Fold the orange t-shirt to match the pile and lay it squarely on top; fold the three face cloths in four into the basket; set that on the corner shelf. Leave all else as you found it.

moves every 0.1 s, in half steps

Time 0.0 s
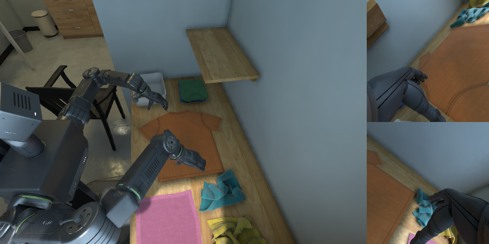C550 R514667335500600500600500501081t513490603i518589604m503590605r489590602l476588586e455613268 L471682425500600500400500499080t513510603i518411604m503410605r489410602l476412586e382656457

R498498499 L498498499
R498496499 L498496499
R497490498e502492501 L498490499e502490501
R497480498e502482501 L497480498e502480501
R498468496e502470501 L497468498e500468500
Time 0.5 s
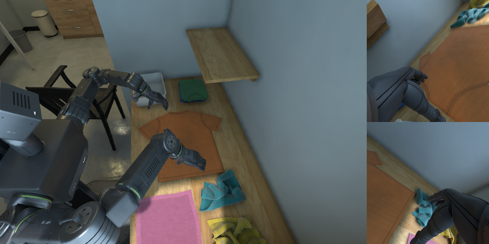C550 R514667335500600500600500501081t513490603i518589604m503590605r489590602l476588586e455612268 L471681425500600500400500499080t513510603i518411604m503410605r489410602l476412586e382654457

R500460497e502462501 L498458496e502458501
R500450497e500454503 L500448497e502450501
R498442499e499450502 L498440499e504446501
R497438498e499448502 L498438499e504446501
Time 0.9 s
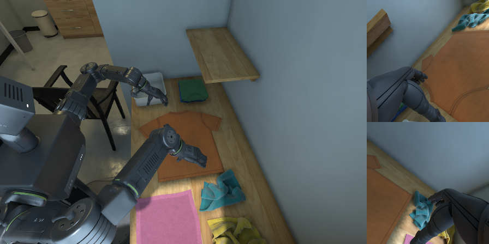C550 R514658335500600500600500501081t513490603i518589604m503590605r489590602l476588586e454604268 L471672425500600500400500499080t513510603i518411604m503410605r489410602l476412586e382647457

R497438498e499448502 L497440498e503448500
R497444498e500450503 L498444499e503448500
R498446499e500452503 L498446499e502448501
R498450499e502454501 L498450499e502450501
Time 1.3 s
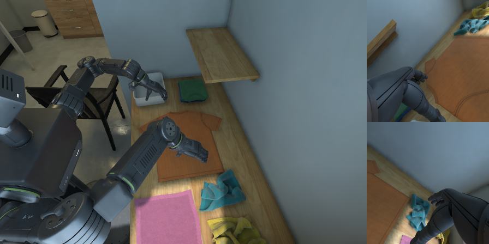C550 R514648335500600500600500501081t513490603i518589604m503590605r489590602l476588586e454595268 L471662425500600500400500499080t513510603i518411604m503410605r489410602l476412586e382638457

R498450499e502452501 L497448498e502450501
R497452498e502450501 L498450496e500448500
R497448498e502448501 L498448496e502446501
R497446498e502448501 L498446499e502444501
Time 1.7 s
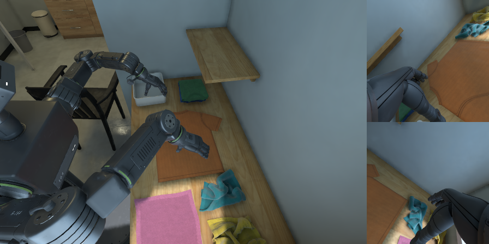C550 R514639335500600500600500501081t513490603i518589604m503590605r489590602l476588586e454586268 L471654425500600500400500499080t513510603i518411604m503410605r489410602l476412586e382629457

R498442496e500448503 L498442499e502444501
R498446496e500450503 L498446499e502446501
R497448498e500452503 L497448498e502450501
R498452499e500454503 L497450498e502452501
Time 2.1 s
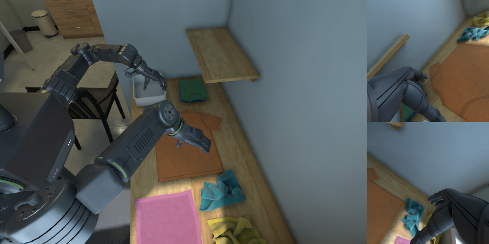C550 R514630335500600500600500501081t513490603i518589604m503590605r489590602l476588586e454577268 L471644425500600500400500499080t513510603i518411604m503410605r489410602l476412586e382620457

R498452499e500454503 L497452498e502452501
R498452499e502456501 L500452497e502452501
R497454498e502454501 L500452497e502450501
R497452498e502454501 L498450499e502450501
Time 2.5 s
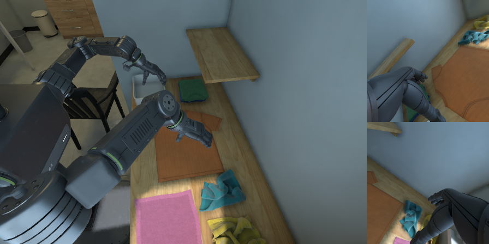C550 R514622335500600500600500501081t513490603i518589604m503590605r489590602l476588586e454568268 L471636425500600500400500499080t513510603i518411604m503410605r489410602l476412586e382611457

R498450496e502452501 L497450498e500450500
R498446496e502450501 L497446498e502448501
R497446498e502448501 L497444498e502446501
R497444498e500448503 L497444498e502444501
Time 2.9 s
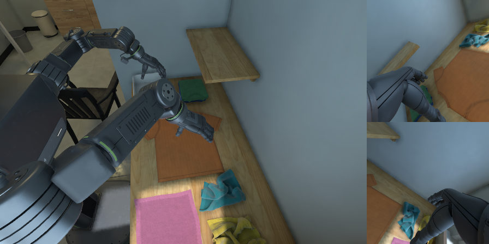C550 R514613335500600500600500501081t513490603i518589604m503590605r489590602l476588586e454559267 L471627425500600500400500499080t513510603i518411604m503410605r489410602l476412586e382602457

R497448498e500450503 L497448498e502446501
R497450498e500452503 L498452496e502450501
R498452499e502454501 L500450497e503450500
R500454497e503454502 L498454499e500450500
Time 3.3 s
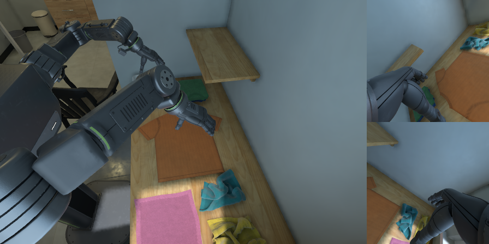C550 R514604335500600500600500501081t513490603i518589604m503590605r489590602l476588586e454550268 L471618425500600500400500499080t513510603i518411604m503410605r489410602l476412586e382594457

R498460496e503456502 L498460499e498450499
R497470498e503466502 L497472498e498462499
R497482498 L497482498e500476500
L497490498
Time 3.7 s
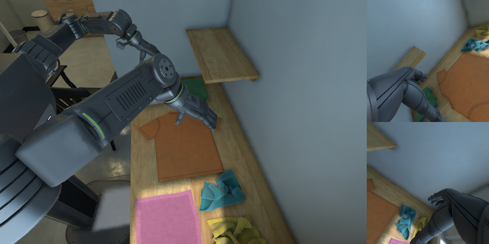C550 R514599335500600500600500501081t513490603i518589604m503590605r489590602l476588586e455544268 L471613425500600500400500499080t513510603i518411604m503410605r489410602l476412586e381587457

hold
hold
hold
hold
B501503502
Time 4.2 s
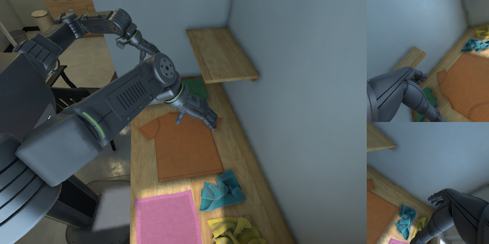C550 R514598335500600500600500501081t513490603i518589604m503590605r489590602l476588586e455544268 L471613425500600500400500499080t513510603i518411604m503410605r489410602l476412586e381586457

B502513509
B504526519
L499502509 B505538527
B506545532
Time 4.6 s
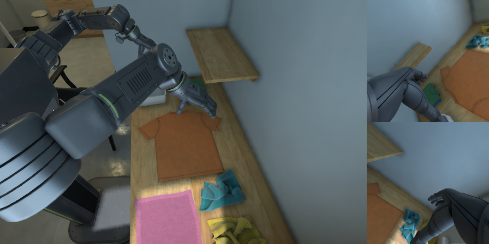C550 R515598350500600501600500506081t513490603i518589604m503590605r489590602l476588586e459544282 L467612438500600501400500494080t513510603i518411604m503410605r489410602l476412586e376586467

B506547534
B506545532
B505537527
B504526519
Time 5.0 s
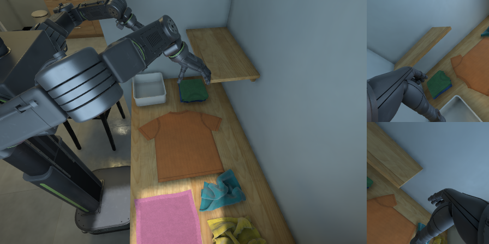C550 R514598387500600499599500516081t513490603i518589604m503590605r489590602l476588586e465544309 L458613469500600499401500484080t513510603i518411604m503410605r489410602l476412586e365586487

B502512509
hold
hold
hold
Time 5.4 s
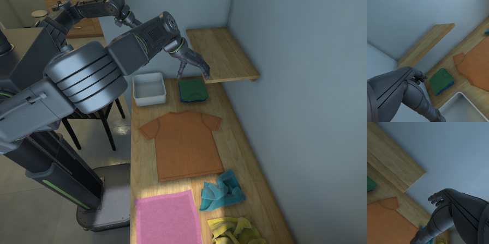C550 R514598389500600500599500517081t513490603i518589604m503590605r489590602l476588586e465544313 L457612471500600500401500483080t513510603i518411604m503410605r489410602l476412586e364586490

hold
hold
hold
hold
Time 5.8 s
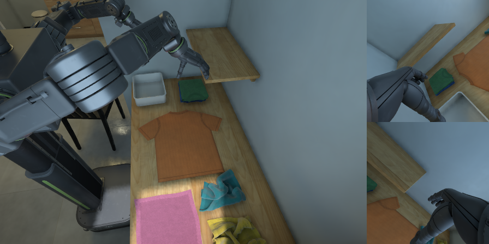C550 R513598391500600499599500517081t513490603i518589604m503590605r489590602l476588586e465544314 L456613472500600500401500483080t513510603i518411604m503410605r489410602l476412586e363586489

hold
hold
hold
hold
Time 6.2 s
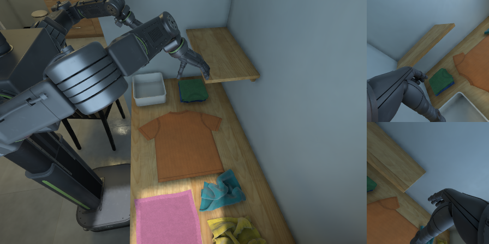C550 R514598390500600500599500517081t513490603i518589604m503590605r489590602l476588586e465544314 L457613471500600500401500483080t513510603i518411604m503410605r489410602l476412586e363586490

hold
R494504501503500502500
R483516513515502510500
R465534532530504524500
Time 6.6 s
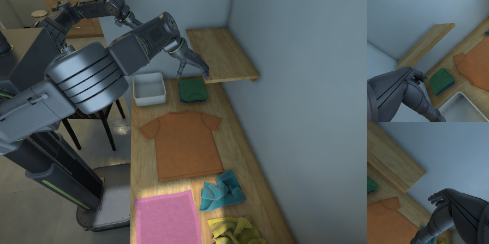C550 R513599391498600502599502517081t513490603i518589604m503590605r489590602l476588586e466545314 L456613472500600500401500483080t513510603i518411604m503410605r489410602l476412586e363586490

R440550556549510542500e522548494
R416558580566516562500e527566490
R394554596584528585500e532586483
R381534604597540609500e532606476
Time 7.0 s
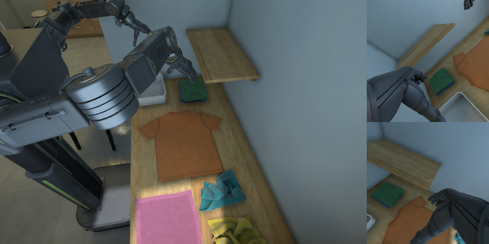C550 R502607403474591531596523514081t513490603i518589604m503590605r489590602l476588586e470555312 L457613472500600500401500483080t513510603i518411604m503410605r489410602l476412586e363586490

R382504600605554632500
R399468585607568656500
R439440557604578681500
R493428520603586704500
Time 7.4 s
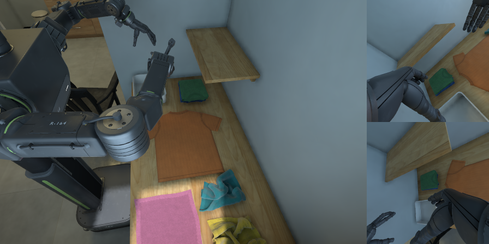C550 R482605422449518584558579519081t513490603i518589604m503590605r489590602l476588586e474577306 L457613472500600500401500483080t513510603i518411604m503410605r489410602l476412586e363586490

R552442476598588720500
R602480430596588731500
R633536386595588738500e433674435
R639600346596588736500e414664431
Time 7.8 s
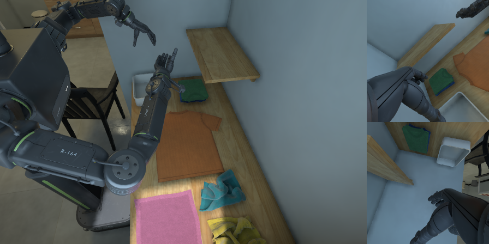C550 R498595415549447569459557572081t513490603i518589604m503590605r489590602l476588586e468605295 L457613472500600500401500483080t513510603i518411604m503410605r489410602l476412586e363586490

R619660320598588727500e400646431
R578706305596592714500e390626431
R529730302590598697500e386604433
R479734306580602677500e386584436
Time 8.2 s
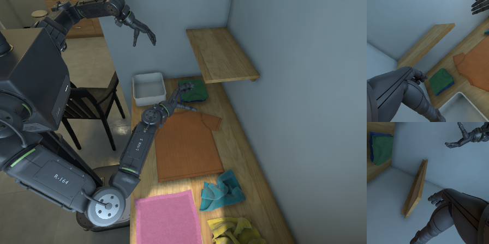C550 R516624386596520520487469594081t513490603i518589604m503590605r489590602l476588586e450628283 L457613472500600500401500483080t513510603i518411604m503410605r489410602l476412586e363586489

R438722318569602655500e390564441
R410696337555600633500e398546447
R394662360540592612500e409530455
R390628382527582593500e424520462
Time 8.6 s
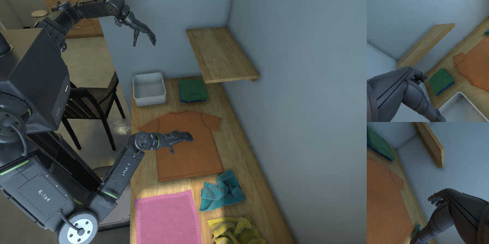C550 R501667352539592498579468552081t513490603i518589604m503590605r489590602l476588586e432637273 L456613472500600500401500483080t513510603i518411604m503410605r489410602l476412586e363586490

R401596405516568573500e438512470
R420566430509552553500e455506477
R447540454506534533500e473504486
R470518476e487502493
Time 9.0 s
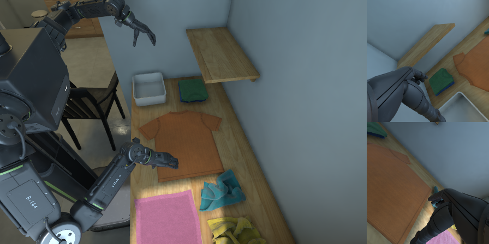C550 R485681339503600500598497520081t513490603i518589604m503590605r489590602l476588586e423638268 L456613472500600500401500483080t513510603i518411604m503410605r489410602l476412586e363586490

R487506491500506507500
hold
hold
hold
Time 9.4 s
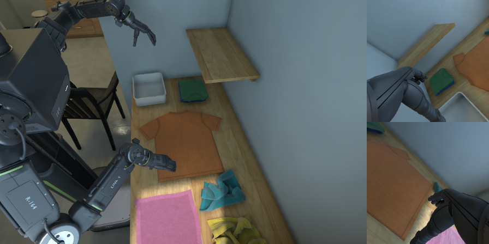C550 R484681338500600500599500517081t513490603i518589604m503590605r489590602l476588586e422638268 L456613472500600500401500483080t513510603i518411604m503410605r489410602l476412586e363586490

hold
hold
R498498496
hold
hold
R497500498
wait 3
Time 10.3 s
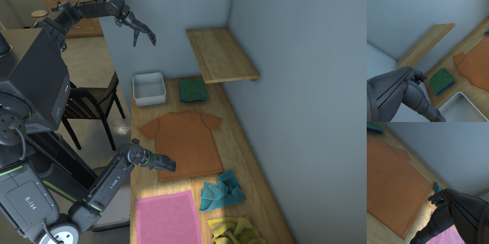C550 R484681338500600500599500517081t513490603i518589604m503590605r489590602l476588586e422638268 L456613472500600500401500483080t513510603i518411604m503410605r489410602l476412586e363586490

L496506502500498500500
L491520509500494503500
L486542517502490504500e489518495
L480562525504484508500e483534493
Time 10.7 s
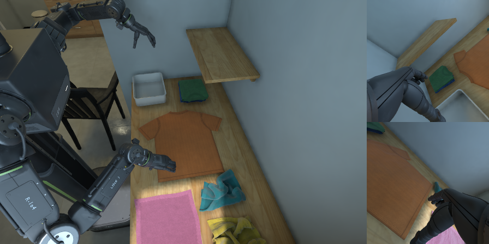C550 R484681338500600500599500517081t513490603i518589604m503590605r489590602l476588586e422638268 L455617474498600500402498479080t513510603i518411604m503410605r489410602l476412586e362588489

L473584527503480510500e479548488
L466604523503478512500e477558484
L462622512503478512500e479568478
L462636495503480512500e480576473
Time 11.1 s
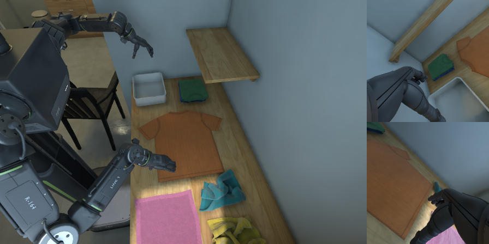C550 R484681338500600500599500517081t513490603i518589604m503590605r489590602l476588586e422638268 L449636478491600501406492466080t513510603i518411604m503410605r489410602l476412586e358597486

L465644473503484512500e486586468
L472646446502488511500e495592462
L481642417499494509500e505598455
L490632390498500506500e513600450
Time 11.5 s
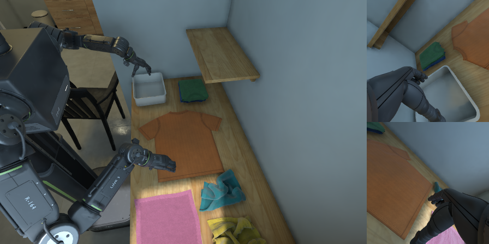C550 R484681338500600500599500517081t513490603i518589604m503590605r489590602l476588586e422638268 L445662469484599501409486460080t513510603i518411604m503410605r489410602l476412586e357613480

L499618367499508502500e522598445
L508598348498514496500e529592442
L513576337497518490500e536582442
L517554335497520488500e540574445
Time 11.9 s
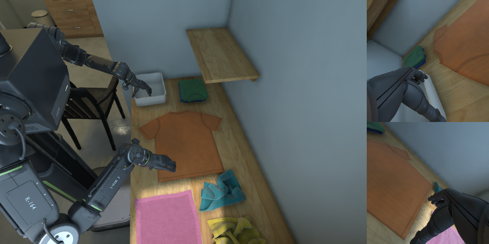C550 R484681337500600500599500517081t513490603i518589604m503590605r489590602l476588586e422638268 L447679443487599502406488467080t513510603i518411604m503410605r489410602l476412586e362629470

L518534341496520485500e542562449
L516518354496520485500e541552453
L512506373496518485500e538540461
L509498398495516487500e532530469
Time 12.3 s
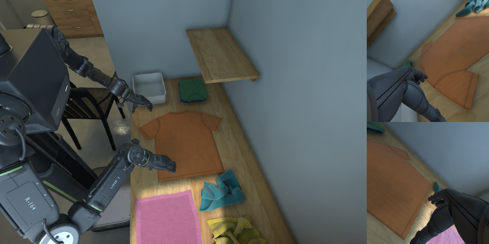C550 R484681337500600500599500517081t513490603i518589604m503590605r489590602l476588586e422638268 L450682418496600502402496478080t513510603i518411604m503410605r489410602l476412586e369640461

L505496425495512489500e522520479
L501496454497508493500e514510488
Le506504495
hold
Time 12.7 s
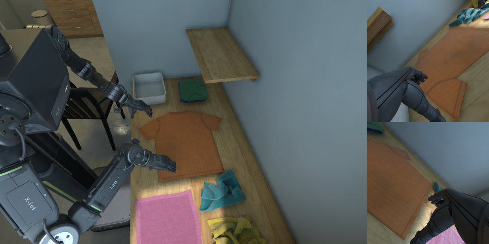C550 R484681337500600500599500517081t513490603i518589604m503590605r489590602l476588586e422638268 L451681410500600500402500483080t513510603i518411604m503410605r489410602l476412586e372642458

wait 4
L497498500
hold
hold
Lm500501500r500501500
R498502499t500506501i500494501m500494500r500494500l500496502 L498504499t500494501i500506501m500506500r500506500l500504502
R498508499t500511501i500489501m500488500r500488500l500491504 L498508499t500489501i500511501m500512500r500512500l500509504
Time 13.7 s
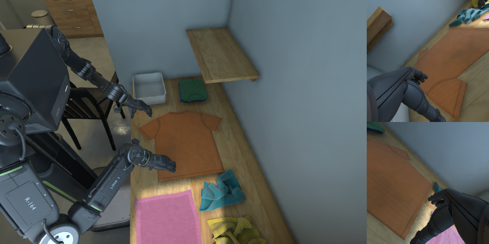C550 R484682337500600500599500517081t513491604i518587605m503588605r490588602l476587586e422638268 L450682410500600500402500483080t513509604i518413605m503412605r490412602l476413586e372642458

R497514500t500511501i500487501m500488500r500488500 L498514499t500488501i500513501m500512500r500512500
R497520500t500512500i500489500m500488500r500488500l500495502 L498520499t500488500i500511500m500512500r500512500l500505503
R497526500t500511500i500489500m500488500r500488500l501493502 L498526499t500492500i500506500r500507500l500506502
R498530499t500512500i500490500m500488500r500488500l501489502 L498530499t500491500i500504500m500503500r500505500l501507502
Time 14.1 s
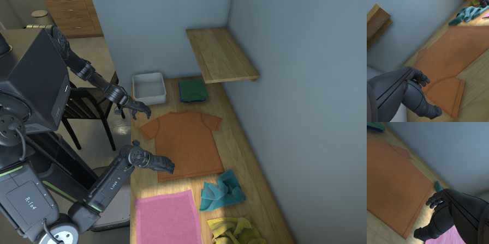C550 R484685337500600500599500517053t513506605i518571606m503572605r490572602l477577590e421639268 L450685410500600500402500483054t513494605i518428606m503427605r490427602l476422591e371643458

R497534500t500504500i500499500m500499500r500495500 L498534499t500498500i500501500m500502500r500502500
R498536499t501516498i500493499m500497499r500496500l500493501 L498536499t500498500m500501500r500503500l500504500
R498536499t500502500i500497500m500497500 L498536499t501486498i500508499m500505499l500503500
R498536499t500503500i500497500m500497500 L498536499t500499500i500501500m500502500
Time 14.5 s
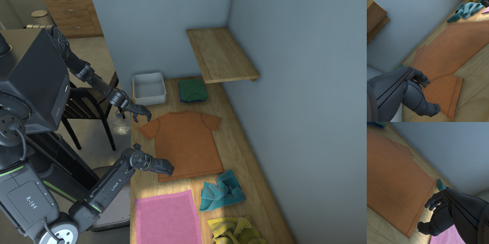C550 R484691337500600500599500517034t513519604i518564605m503566605r490565602l477567592e420640269 L451691410500600500402500483045t513488604i518431605m503430605r490430602l477429592e371644456

R497536500t501513497i500491498m500494499 L497536498t500496500i500502500m500503500r500501500
R497536500t500498500i500499500m500499500 L498536499t499506500i500499500m500501500
R496536499i500502500 L498536499
R497534500 L500536497
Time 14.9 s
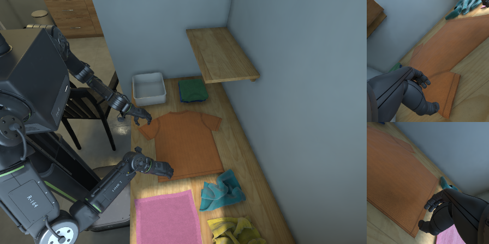C550 R483698337500600500598500517031t513519604i518561605m503563605r490564602l477566592e418642271 L451698410500600500402500483043t513488604i518432605m503432605r490431602l477430592e370645455

R497534500 L500536497
R497534500 L498534499
R496532499 L498530499
R498526499 L498526499
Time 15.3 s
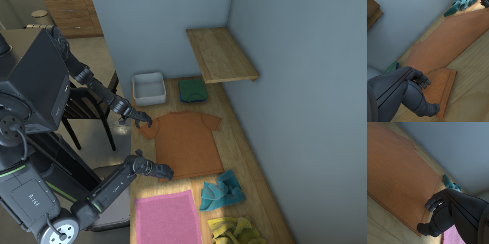C550 R483704337500600500598500517036t513515604i518563605m503564605r490564602l477566592e417643273 L451704409500600500401500483045t512490604i518432605m503432605r490431602l477430592e370646452

R498520499 L498520499
R497514500 L498514499
hold
hold
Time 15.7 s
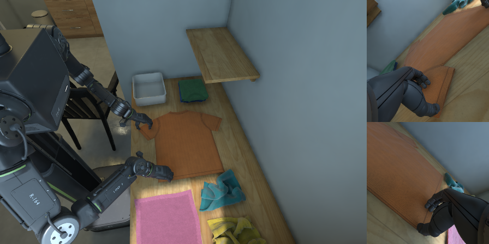C550 R483707337500600500599500517036t513515604i518563605m503564605r490564602l477566592e417644274 L451707409500600500402500483045t512490604i518432605m503432605r490431602l477430592e370646451

hold
R500502500 L500502500
R500504500 L500506500
R502508501 L500508500
R502508501 L500510500
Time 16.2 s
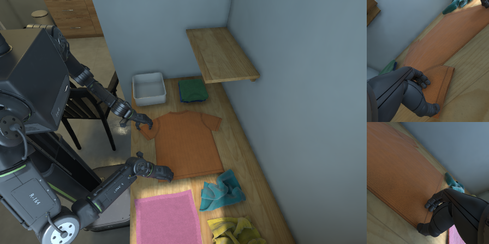C550 R483708337500600500599500517036t513515604i518563605m503564605r490564602l477566592e417644274 L451708409500600500402500483045t512490604i518432605m503432605r490431602l477430592e370647451

R502508501 L498508499
R500506500 L498506499
R499506502 L497506500m500499501
Lt500500501
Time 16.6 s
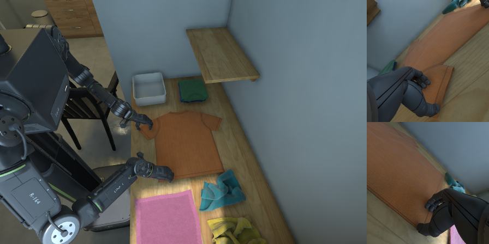C550 R484709338500600500598500517036t513515604i518563605m503563605r490564602l477566592e417645275 L451709409500600500402500483045t512490604i517432605m503432605r490431602l477430592e370647451

Ri500501501 Lm500499501
Rm500501501 L500506500t501500501
Ri500502501
Rt500501500m500502501
Lm500498501
R500506500t500505500i500495500m500496500r500495500l500497500 Lt500495499i500505500m500505500r500505500l500506500
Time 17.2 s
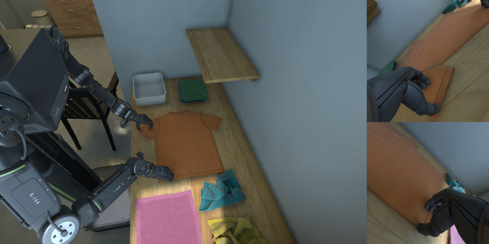C550 R484709338501600500599499517035t513515604i517562605m503563605r490564602l477566592e417645275 L451709409500600500402500483044t512490605i517432605m503433605r490431602l477430592e370647451

R503506500m500495500 L502506501
R504504501t500505500i500494500m500495500r500495500l500497500 L504506501t500495500i500505500m500505500r500505500l500505500
R504504501t500504500i500494500m500495500r500495500l500497500 L506504502t500495500i500505500m500505500r500505500l500505500
R504504501t500504500i500494500m500495500r500495500l500497500 L506504502i500505500m500505500r500505500l500505500
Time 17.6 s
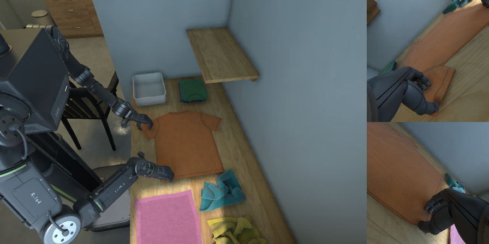C550 R485709338501600500598499517025t513520604i517558606m503558605r490558602l477562592e417645275 L452709409500600500401500483036t512487605i517437605m503438605r490437602l477437592e371647451

R504504501t500504500i500494500m500495500r500495500l500497500 L506504502t500495500i500505500m500505500r500505500l500505500e509498504
R504504501t500504500i500494500m500495500r500495500l500496500 L506504502t501495500i500505500m500504500r500505500l500505500
R504504501t500504500i500493500m500495500r500495500l500495500 L506504502t501495500i500505500m500504500r500505500l500505500
R504504501t500504500i500493499m500495500r500495500l500495500 L506504502t501495500i500505500m500504500r500505500l500505500
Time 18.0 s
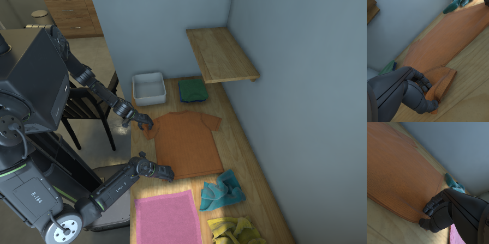C550 R486708338501600500598499517014t513525604i517551606m503552605r490551602l477558592e418645276 L453709409500600500402500483027t512483605i518443605m503443605r490444602l477443592e372647451

R504506501t500504500i500493499m500495500r500494500l500494500 L506504502t500495500i500505500m500504500r500505500l500505500
R504504501t500505500i500493500m500495500r500494500l500494500 L506504502t500494500i500505500m500504500r500505500l500505500
R504504501t499505500m500495500r500494500l500494500 L506506502t500494500i500505500m500504500r500505500l500505500
R504504501t499505500i500494499m500495500r500494500l500494499 L507506500t500493500i500505500m500504501r500505500l500505500
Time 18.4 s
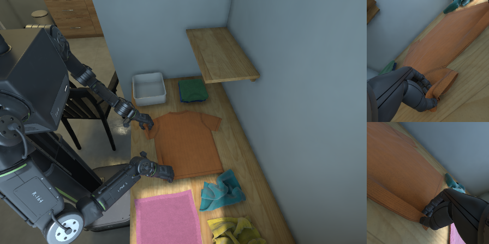C550 R487708338500600500599500517004t513528605i517543606m503545605r489543603l477549592e419645277 L455708410500600500401500483016t512478605i518449606m503449605r490451602l477450592e373647451

Rt500507499i500494498m500495500r500494500l500494499 L507506500t501493500i500506500m500504501r500505500l500505500
Rt500503499m500495500l500494500 Lt501493500i500506500m500505500r500506500l500505500
Rt500505499i500497499l500495500 L504506501t501492500i500506500m500505500r500506500l500505500
R498506499t501518494i499492497m501497498l501495500 Lt501492499i500506499m500505500r500506500l500505500
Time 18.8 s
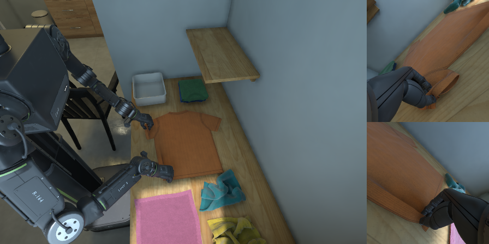C550 R488708339500600500598500517002t513528606i518542605m503541606r489538603l476542592e419645277 L456708410500600500401500483004t512472605i518455606m503455606r490458603l477457592e374647451

Rt503531487i498486494m501494496 Lt500491499i500507498m500505500r500505500l500504500
Rt505539478i498480489m501491494 Lt500494499m500506499
Rt505538479 Lt500495499i500502500m500502500
Rt505538478m501490494 Lt502482494i499508497m500505498
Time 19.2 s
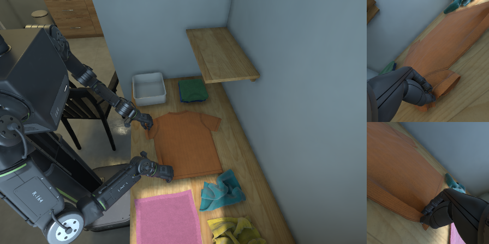C550 R487709339500600500598500517000t513530605i518543606m503542605r490538603l477540592e419645277 L456708410500600500401500483000t512471606i518458606m503458606r490462603l477460592e374647451

Rt505538479i497479489 Lt504469486i498515493m501508495
Rm502490495 Lt506461478i497520490m501511494
Ri497478489
hold
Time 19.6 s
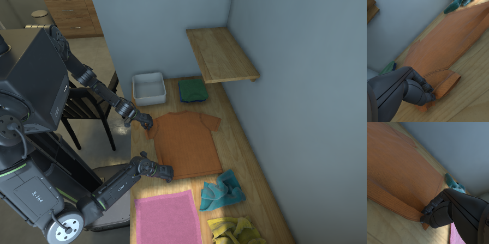C550 R487709338500600500598500517000t513531605i518543606m503542605r490538603l477540592e419645277 L456708410500600500401500483000t513469605i518458605m505458606r490462603l477460592e374647451

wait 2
R500502500 L502500501
R500500500 L503492500
R503496500 L506482502
R503492500e509494494 L509472501
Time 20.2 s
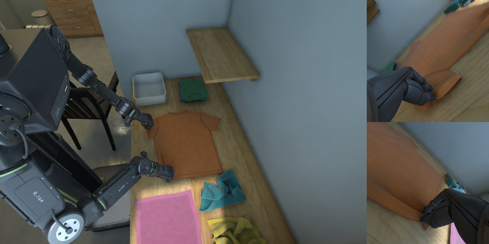C550 R487708339500600500598500517000t513531605i518543606m503542605r490538603l477540592e419645277 L456708410500600500402500483000t513469605i518458605m505458606r490462603l477460592e374647451

R503486500 L513462502
R504482501 L519456504
R506480502 L528450505
R510480503 L539446508
